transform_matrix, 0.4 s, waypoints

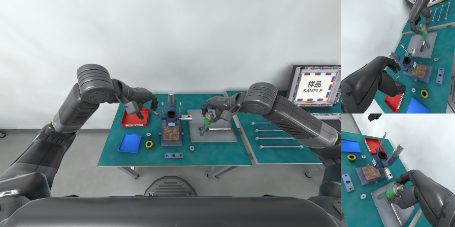R 377 -182 1017, 0 0 -100, 83 56 0, 28, tips 16 25 124, 25 68 126, 7 68 125, -10 43 56, -22 42 50. L 359 95 1077, 1 0 -100, -75 66 -1, 47, tips 15 -16 125, 24 -78 125, 6 -78 126, -10 -40 66, -21 -39 59. Base. Head 0 52. Camera 69 0 1444, 61 0 -79, 0 -100 0
right matrix: -0.557 0.830 -0.004 0.377 0.830 0.557 -0.003 -0.182 0.000 -0.005 -1.000 1.017; gripper: 0.028; thumb: 0.016 0.025 0.124; index: 0.025 0.068 0.126; middle: 0.007 0.068 0.125; ring: -0.010 0.043 0.056; little: -0.022 0.042 0.050
left matrix: -0.658 -0.753 0.007 0.359 -0.753 0.658 -0.005 0.095 -0.001 -0.008 -1.000 1.077; gripper: 0.047; thumb: 0.015 -0.016 0.125; index: 0.024 -0.078 0.125; middle: 0.006 -0.078 0.126; ring: -0.010 -0.040 0.066; little: -0.021 -0.039 0.059
base: 0.000 0.000 0.000
head: -0.001 0.908

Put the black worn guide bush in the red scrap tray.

right matrix: -0.508 0.861 -0.003 0.386 0.861 0.508 -0.001 -0.198 0.001 -0.003 -1.000 0.978; gripper: 0.014; thumb: 0.018 0.054 0.113; index: 0.022 0.051 0.120; middle: 0.006 0.053 0.119; ring: -0.010 0.044 0.055; little: -0.021 0.042 0.050
left matrix: -0.664 -0.748 -0.001 0.405 -0.748 0.664 -0.004 0.017 0.003 -0.002 -1.000 1.078; gripper: 0.048; thumb: 0.015 -0.015 0.125; middle: 0.006 -0.079 0.126; ring: -0.010 -0.041 0.066
